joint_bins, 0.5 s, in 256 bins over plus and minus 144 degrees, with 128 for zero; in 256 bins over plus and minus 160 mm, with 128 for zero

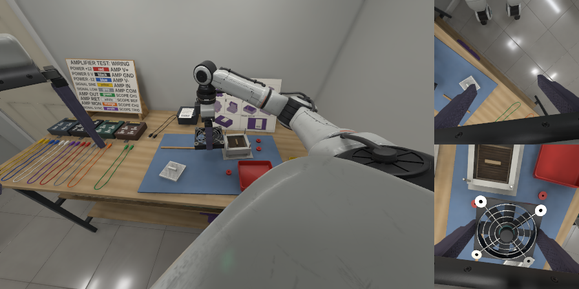R joints 62 57 -49 90 75 -107 -23, 485 -386 146, 0 0 -100, -75 67 0, 119. L joints 125 11 -98 77 124 -97 66, 441 15 363, 0 0 -100, 0 100 0, 128. Torso joints 395. Base. Head -47 43. Camera 127 -60 549, 50 -53 -68, -73 -69 0

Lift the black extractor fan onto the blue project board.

123 126 126 127 125 134 129 221 128 128 128 128 128 128 128 255 128 128 128 128 128 128
